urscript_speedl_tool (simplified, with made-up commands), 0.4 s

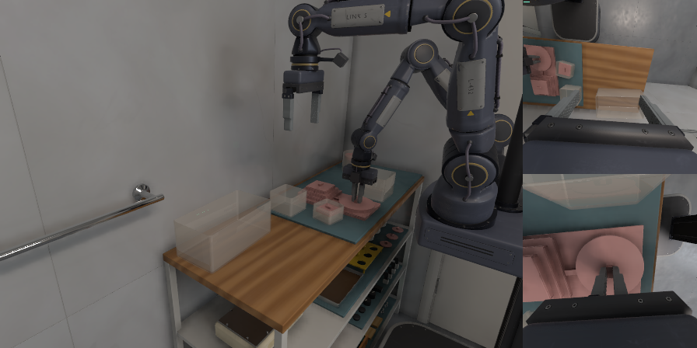R 351 484 1080, 0 100 0, 78 0 -63, 11. L 101 148 792, 0 100 0, -63 0 -78, 110. Base. Camera 534, 0 34 94, 100 0 0

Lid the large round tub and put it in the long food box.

right: speedl(in_tool([0.001, -0.001, -0.108, 0.00, 0.00, 0.00]), a=5)
right: rq_move(255)
left: speedl(in_tool([0.000, 0.000, 0.000, 0.00, 0.00, 0.00]), a=5)
left: rq_move(0)
set_base([0.000, 0.000, 0.000])
